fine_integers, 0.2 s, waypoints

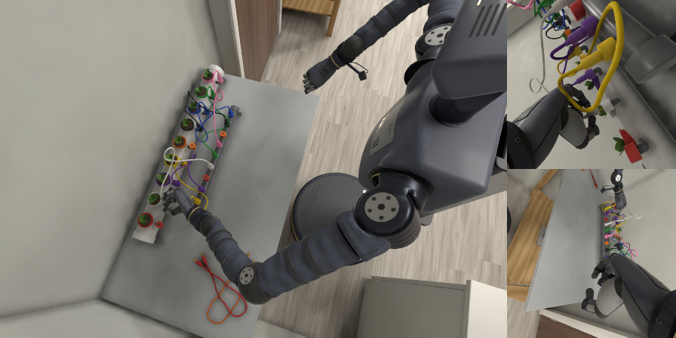R 383 -282 141, 40 -15 -90, 34 94 0, 11, tips 18 28 106, 18 66 108, 6 43 74, -10 40 66, -21 39 60. L 692 381 130, 87 46 -17, -47 88 0, 0, tips 18 -36 106, 18 -57 108, 7 -45 62, -10 -43 56, -22 -42 51. Base. Camera 249 414 1106, 19 -28 -94, -90 -43 -5
38317,-28229,14074,4714,26657,-1090,1149,1755,2800,10610,1765,6561,10793,623,4336,7392,-1005,4036,6596,-2143,3903,5965,69190,38075,13013,-4212,17051,3546,33,1799,-3565,10556,1839,-5726,10798,657,-4470,6239,-1021,-4264,5575,-2185,-4161,5098,0,0,0

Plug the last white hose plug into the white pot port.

38261,-28297,14104,4625,26578,-1068,1136,1753,2781,10612,1765,6598,10717,615,4337,7385,-1008,4047,6572,-2080,3911,5901,69063,38222,12644,-4213,17097,3562,0,2045,-5339,9530,2273,-4006,9698,656,-4472,6231,-1034,-4291,5536,-2104,-4034,5241,-3,0,0
